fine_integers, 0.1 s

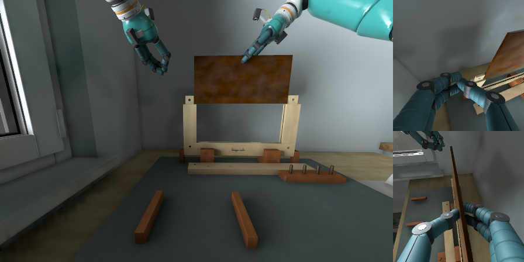R 533 -430 396, 44 53 -73, 79 -61 4, 1, tips 0 -4 144, 12 13 146, -12 14 145. L 648 -175 362, 51 -61 -60, -79 -62 -4, 0, tips 0 6 145, 12 -3 146, -12 -3 146. Base. Head -29 10. Camera 189 -46 235, 86 -48 -18, -49 -87 0
53286,-43035,39570,-23868,-12053,-9797,63,0,-426,14362,1152,1294,14567,-1151,1401,14505,64841,-17488,36194,22632,-11323,11575,0,0,585,14468,1152,-278,14618,-1152,-275,14609,0,0,0,-5129,1804

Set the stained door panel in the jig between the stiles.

53228,-43006,40343,-23868,-12058,-9803,0,0,1396,13228,1152,-99,13993,-1151,90,13936,64817,-17473,36212,22629,-11323,11578,0,0,578,14381,1151,-233,14553,-1151,-236,14548,0,-2,-1,-5125,1804
